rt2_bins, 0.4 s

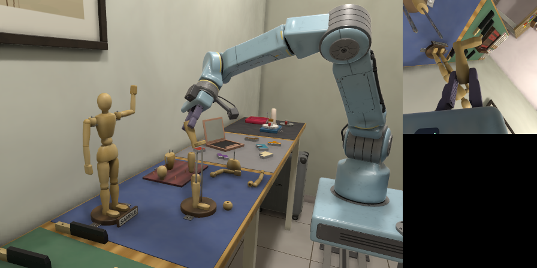R 484 355 1071, 6 71 -70, -75 49 43, 21. Base. Camera 159 1008 1223, 40 -88 -24, -91 -42 2

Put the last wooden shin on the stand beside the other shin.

0 121 100 127 124 87 171 255 128 128 128
